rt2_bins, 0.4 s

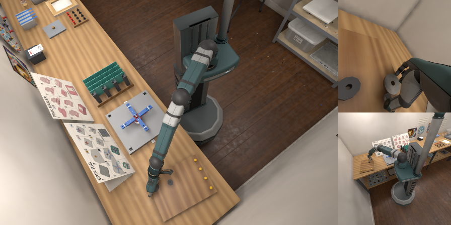R 558 -582 824, 0 0 -100, 64 -77 0, 39, tips 15 10 115, 15 84 117, 6 44 74. Base. Camera 728 -453 2100, -41 10 -90, 40 91 -8

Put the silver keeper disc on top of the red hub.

0 128 128 124 128 128 128 191 128 137 126 128 119 126 128 128 126 128 128 128
